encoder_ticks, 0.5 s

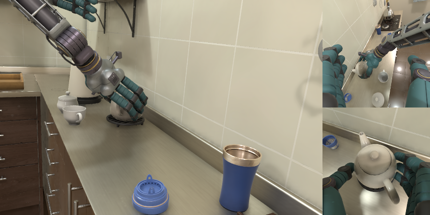R joints -52 97 -59 83 142 33 -11, 919 180 978, 66 29 -69, 40 -92 -1, 131, tips 0 -83 232, 37 67 235, 0 76 235, -37 70 235. L joints 28 28 -4 104 55 63 -58, 692 262 1316, 36 -82 -45, -93 -30 -20, 202, tips 0 120 232, 37 -117 234, 0 -117 234, -37 -117 234. Torso joints 314. Camera 519 -858 1266, 46 85 -25, 88 -46 8
1456,3151,1377,2992,3668,2421,1927,131,0,-83,232,37,67,235,0,76,235,-37,70,235,2366,2365,2007,3234,2674,2765,1382,202,0,120,232,37,-117,234,0,-117,234,-37,-117,234,314

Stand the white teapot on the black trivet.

1446,3141,1376,3013,3667,2427,1924,150,0,-94,232,37,84,235,0,88,235,-37,87,235,2366,2365,2007,3235,2674,2765,1382,202,0,120,232,37,-117,234,0,-117,234,-37,-117,234,314
